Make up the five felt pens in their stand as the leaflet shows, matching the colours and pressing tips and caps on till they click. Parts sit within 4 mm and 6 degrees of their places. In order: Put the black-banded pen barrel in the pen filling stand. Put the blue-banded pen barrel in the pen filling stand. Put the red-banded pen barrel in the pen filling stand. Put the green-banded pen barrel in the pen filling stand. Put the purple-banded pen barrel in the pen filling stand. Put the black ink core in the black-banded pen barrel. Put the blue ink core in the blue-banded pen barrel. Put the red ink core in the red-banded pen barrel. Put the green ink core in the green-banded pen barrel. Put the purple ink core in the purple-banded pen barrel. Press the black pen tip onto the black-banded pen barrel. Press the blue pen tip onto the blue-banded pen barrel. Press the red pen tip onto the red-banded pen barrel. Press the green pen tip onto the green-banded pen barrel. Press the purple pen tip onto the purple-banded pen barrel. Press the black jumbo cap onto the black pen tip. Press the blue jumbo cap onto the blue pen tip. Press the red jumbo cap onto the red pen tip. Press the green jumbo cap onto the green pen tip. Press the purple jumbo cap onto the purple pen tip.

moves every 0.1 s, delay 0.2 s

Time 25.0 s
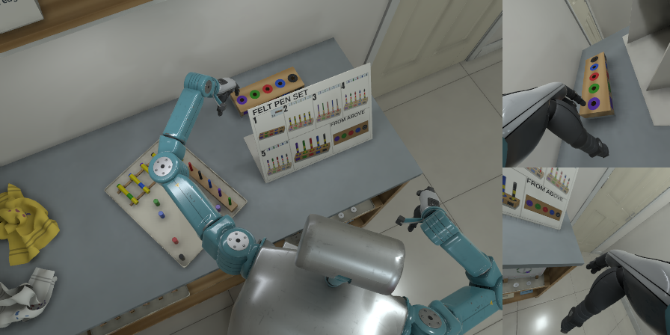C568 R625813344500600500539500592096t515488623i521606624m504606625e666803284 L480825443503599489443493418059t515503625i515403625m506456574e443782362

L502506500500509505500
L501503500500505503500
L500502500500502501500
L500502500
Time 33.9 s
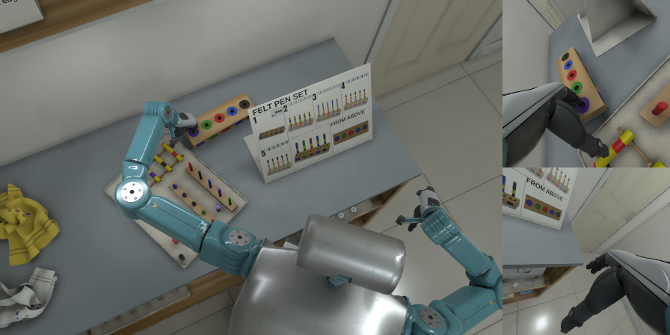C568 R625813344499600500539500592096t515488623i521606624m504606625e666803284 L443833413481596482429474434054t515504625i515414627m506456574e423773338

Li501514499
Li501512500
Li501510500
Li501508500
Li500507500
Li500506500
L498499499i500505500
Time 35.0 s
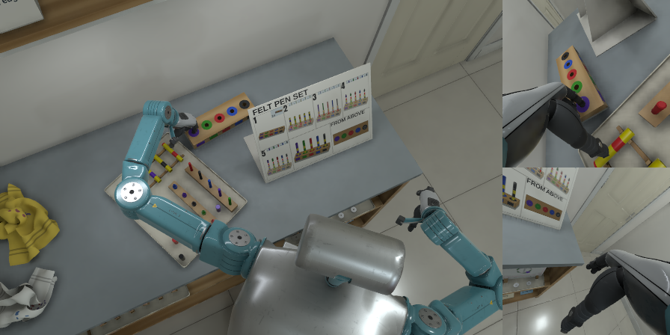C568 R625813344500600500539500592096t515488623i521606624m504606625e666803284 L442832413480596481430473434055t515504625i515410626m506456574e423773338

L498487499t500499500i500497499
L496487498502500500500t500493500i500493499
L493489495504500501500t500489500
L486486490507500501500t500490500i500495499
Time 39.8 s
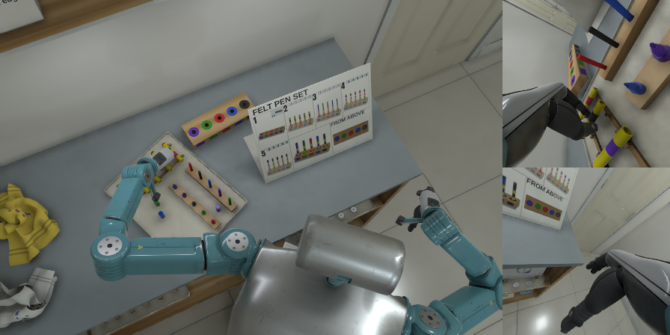C568 R625813344500600500539500592096t515488623i521606624m504606625e666803285 L424837393473592530433505426003t515467624i516442626m506456571e416764298

L522472520491495484500
L524475522492495483500
L526479524492495483500m500500497
L527481525492495484500
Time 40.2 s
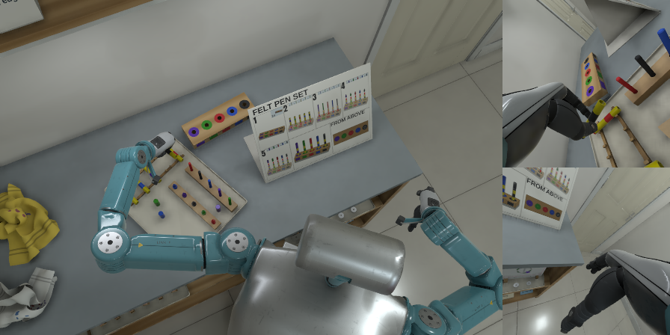C568 R625813344500600500539500592096t515488623i521606624m504606625e666803285 L431824399492598519439510421002t515466624i516442626m506456567e416764303

L528484525492495484500
L529486525492495484500m500499498
L529488526492495484500
L529490526492496484500
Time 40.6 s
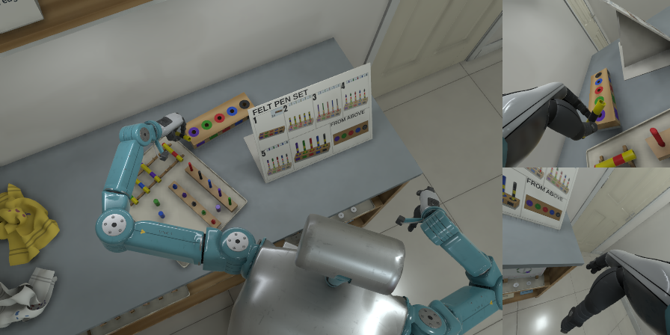C568 R625813344500600500539500592096t515488623i521606624m504606625e666803285 L443816409515599507448514416002t515466624i516442626m506456565e416766316

L529491526492496484500
L530492526493495484500
L530494526493495484500
L530496526492495484500t502491498
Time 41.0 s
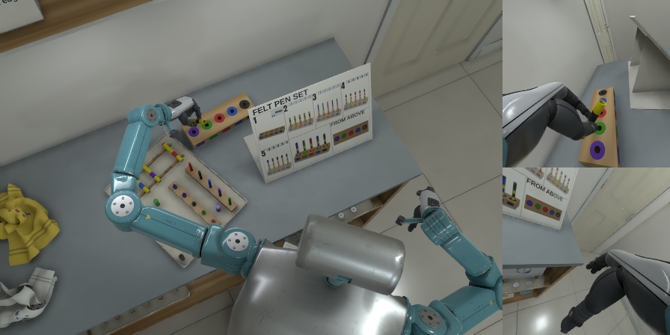C568 R625813344500600500539500592096t515488623i521606624m504606625e666803285 L456811420538592497457515411003t515466624i516442626m506455563e420770330

L531499527492495483500
L531501527492495483500
L531503526492495484500
L531506526492495484500
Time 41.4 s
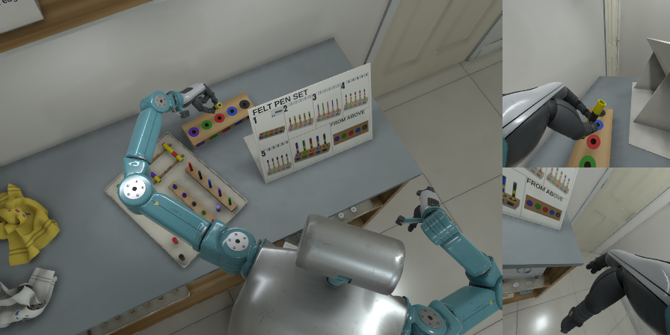C568 R625813344500600500539500592096t515488623i521606624m504606625e666803285 L470809431560579490467513406003t515466624i516442626m506455563e426775343

L530511525492495484500
L529516524492495484500
L523521519493495485500
L516525513494495487500
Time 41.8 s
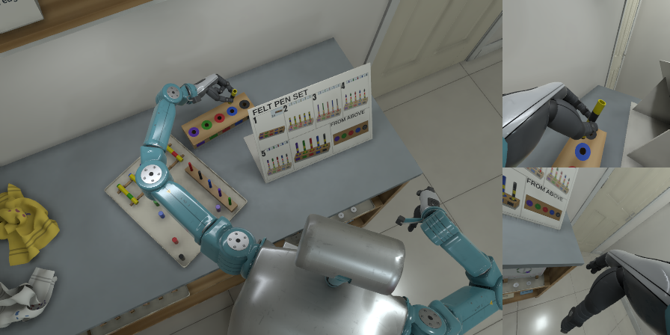C568 R625813344500600500539500592096t515488623i521606624m504606625e666803285 L486811443580559486477507403003t516466625i516442626m506455563e438783357

L508521507496496491500
L503514503498498495500
L500508501499499498500e504510500
L500504500e502508499
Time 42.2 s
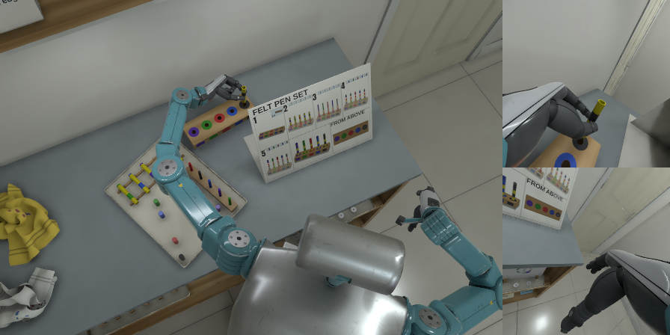C568 R625813344500600500539500592096t515488623i521606624m504606625e666803285 L492820448589543487484503401003t516466625i516442626m506455563e444790361

hold
L500500500
hold
hold
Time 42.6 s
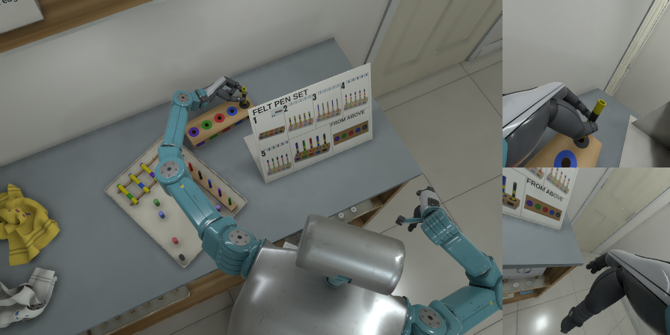C568 R625813344500600500539500592096t515488623i521606624m504606625e666803284 L492821448590542487484502401003t516466625i516442626m506455563e444792361

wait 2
L500501499499500501500
L500503499498500501500
L500505500
L500506500t503491497
L500506500
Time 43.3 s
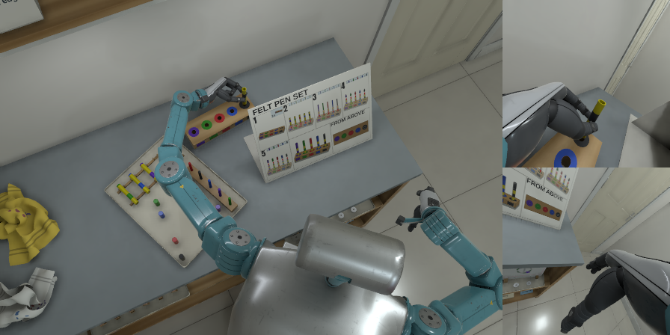C568 R625813344500600500539500592096t515488623i521606624m504606625e666803284 L492822448589543486485501401003t516466625i516442626m506455563e444792361

L500505500
hold
hold
hold
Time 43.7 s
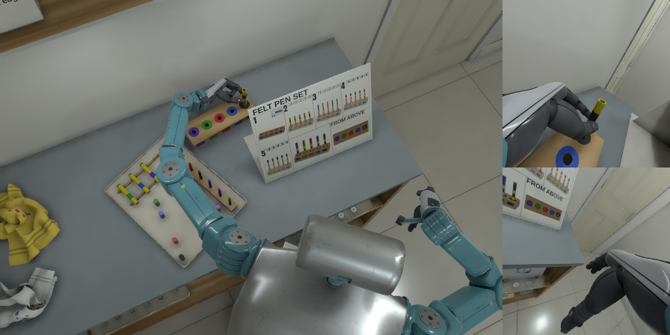C568 R625813344500600500539500592096t515488623i521606624m504606625e666803284 L492824448589543486484500401003t517466624i516442626m506455563e445793361

L500507500e504509500
L500514500e507513501
L500516500e507512501
L500512500t501493498i501508497e506508501
